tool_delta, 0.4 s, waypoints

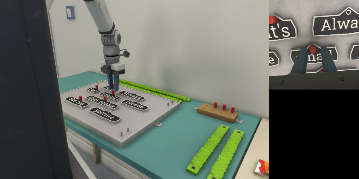R -99 319 851, 1 100 1, 77 0 -64, 26. Base. Camera 1183, 0 36 93, 100 0 0

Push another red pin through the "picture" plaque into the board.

R562642490500500500500 B500500500
